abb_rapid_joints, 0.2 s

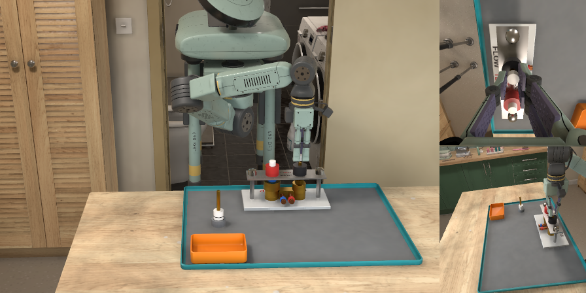R joints 35 118 -68 100 -58 104 -16, 624 173 157, 0 1 -100, 100 0 0, 16. Torso joints 580. Base. Camera 2307 -104 879, -92 2 -38, 3 100 0
MoveAbsJ [35.0,117.8,-68.4,99.7,-58.0,103.8,-15.8], vmax, fine, tool0;
g_MoveTo 16.5;
Set_torso [579.9];
Set_base [0.0,0.0,0.0];

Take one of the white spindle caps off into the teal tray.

MoveAbsJ [34.7,118.5,-67.8,98.4,-57.3,104.8,-16.1], vmax, fine, tool0;
g_MoveTo 0.0;
